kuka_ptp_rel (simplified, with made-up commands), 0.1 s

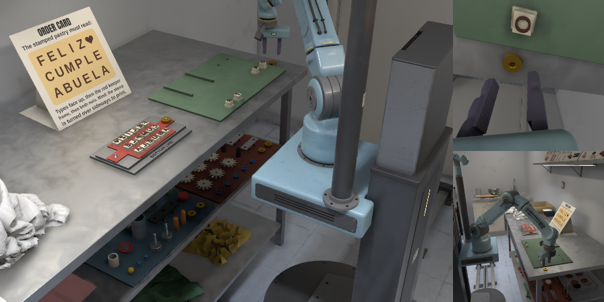R joints 44 44 0 86 -15 58 6, 482 -397 903, 0 2 -100, 91 41 1, 38. Torso joints 502. Base. Camera -457 1304 1739, 46 -70 -55, -84 -54 -1

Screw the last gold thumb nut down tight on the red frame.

PTP_REL {A1 0.14, A2 0.38, A3 0.01, A4 0.01, A5 0.15, A6 -0.45, A7 -0.01}
